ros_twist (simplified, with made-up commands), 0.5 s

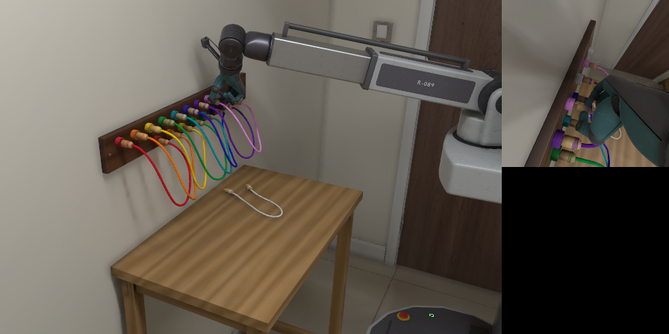R 783 219 310, 45 24 -86, -16 -93 -34, 0, tips 18 35 106, 19 57 103, 7 32 74, -8 28 68, -17 30 60. Base. Camera 92 1529 784, 37 -83 -42, -91 -41 1

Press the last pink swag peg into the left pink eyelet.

twist: {linear: {x: 0.014, y: 0.001, z: 0.003}, angular: {x: 0.00, y: 0.00, z: 0.00}}
gripper: {position: 0.000}
thumb: {thumb_x: 0.000, thumb_y: 0.005, thumb_z: -0.006}
index: {index_x: 0.000, index_y: -0.004, index_z: -0.004}
middle: {middle_x: 0.000, middle_y: 0.003, middle_z: -0.006}
ring: {ring_x: 0.000, ring_y: 0.000, ring_z: -0.005}
little: {little_x: -0.001, little_y: 0.000, little_z: -0.007}
cmd_vel: {linear: {x: 0.000, y: 0.000}, angular: {z: 0.000}}
